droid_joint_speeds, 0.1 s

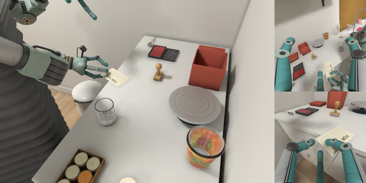R joints 40 -9 -110 72 29 -130 -76, 464 65 8, 90 -25 -36, -40 -79 -47, 33, tips 0 -25 146, 21 12 146, -22 13 146. L joints 21 35 -10 125 -113 74 -126, 456 96 318, 34 -91 -24, -89 -40 23, 142, tips 0 82 147, 71 -41 147, -71 -41 147. Torso joints 481. Camera 346 -666 536, 26 68 -69, 92 -39 -4

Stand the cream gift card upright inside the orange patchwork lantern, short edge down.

[-0.06, 0.00, -0.07, -0.20, -0.17, -0.04, 0.13, 0.76, 0.000, 0.000, 0.000, 0.000, 0.000, 0.000, 0.000, 0.000, 0.000, 0.00, 0.00, 0.00, 0.00, 0.01, 0.00, -0.01, 0.00, 0.000, 0.000, 0.000, 0.000, 0.000, 0.000, 0.000, 0.000, 0.000, 0.000]
